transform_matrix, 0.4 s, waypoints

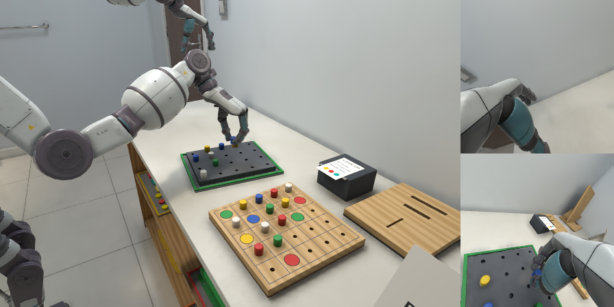R 728 -401 113, 0 1 -100, 38 -93 -1, 9, tips 22 43 153, 34 71 155, 9 74 155. L 879 -2 341, 0 0 -100, -100 0 0, 119, tips 22 14 152, 30 -130 154, 6 -130 154. Camera 174 -1078 512, 55 69 -47, 77 -64 -3
right matrix: 0.926 0.378 0.003 0.728 0.378 -0.926 0.009 -0.401 0.006 -0.007 -1.000 0.113; gripper: 0.009; thumb: 0.022 0.043 0.153; index: 0.034 0.071 0.155; middle: 0.009 0.074 0.155
left matrix: 0.000 -1.000 0.000 0.879 -1.000 0.000 -0.001 -0.002 0.001 0.000 -1.000 0.341; gripper: 0.119; thumb: 0.022 0.014 0.152; index: 0.030 -0.130 0.154; middle: 0.006 -0.130 0.154

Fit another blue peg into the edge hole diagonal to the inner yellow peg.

right matrix: 0.915 0.404 0.005 0.722 0.404 -0.915 0.008 -0.501 0.008 -0.006 -1.000 0.116; gripper: 0.000; thumb: 0.022 0.047 0.152; index: 0.033 0.069 0.154; middle: 0.009 0.071 0.154
left matrix: 0.000 -1.000 -0.001 0.879 -1.000 0.000 0.000 -0.003 0.000 0.001 -1.000 0.340
